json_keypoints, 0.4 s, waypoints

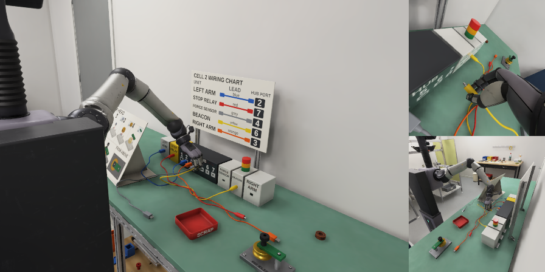R 141 -629 91, 2 -21 -98, -100 -1 -2, 10, tips 13 28 104, 17 51 106, 3 50 104, -11 45 102. Base. Camera -633 87 585, 68 -66 -32, -68 -73 4
{"arm": {"points": [137.8, -604.4, 208.7, 155.5, -629.0, 91.7, 125.9, -629.4, 91.0], "thumb": [13.0, 28.5, 104.3], "index": [17.1, 51.2, 105.8], "middle": [3.3, 50.3, 104.5], "ring": [-11.0, 44.8, 102.2]}, "base": [0.0, 0.0, 0.000]}

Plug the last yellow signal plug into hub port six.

{"arm": {"points": [149.7, -643.7, 186.3, 160.6, -654.5, 66.9, 140.7, -656.7, 66.9], "thumb": [14.6, 45.8, 97.6], "index": [16.7, 39.2, 101.8], "middle": [3.5, 46.8, 103.2], "ring": [-10.3, 43.3, 101.5]}, "base": [0.2, 0.1, 0.000]}
